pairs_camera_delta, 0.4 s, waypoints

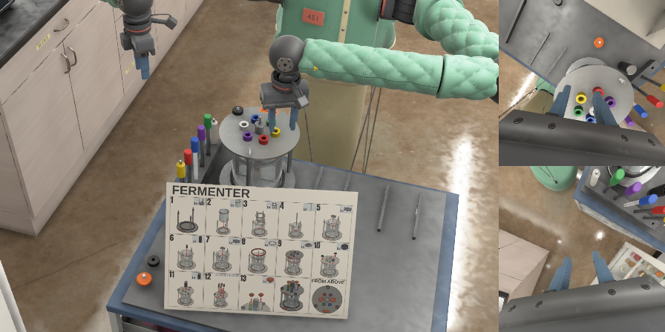R -280 -254 1750, -2 73 68, 41 63 -66, 39. L 81 -101 1653, -3 73 68, -98 10 -15, 42. Base. Camera 1304, 2 -73 -68

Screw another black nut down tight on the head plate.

R: position x=+0 y=+0 z=+0 | L: position x=+41 y=+60 z=-4 rotation rx=+0.4 ry=-20.5 rz=-19.0 | base forward=+0 left=+0 turn_left=+0.0
